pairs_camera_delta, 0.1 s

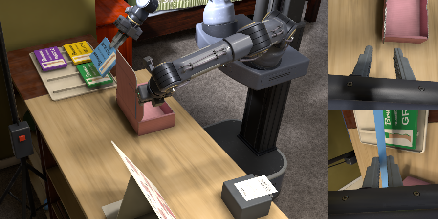R -208 -263 1942, -63 75 23, 66 35 66, 11. L -56 -29 1568, -27 29 92, 91 -22 34, 34. Base. Camera 1870, 4 -79 -61

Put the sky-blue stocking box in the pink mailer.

R: position x=+55 y=-6 z=-2 rotation rx=+0.8 ry=+1.5 rz=-1.1 grip=-2 | L: position x=+1 y=+0 z=-1 rotation rx=+0.1 ry=-0.1 rz=+0.3 | base forward=+0 left=+0 turn_left=+0.0
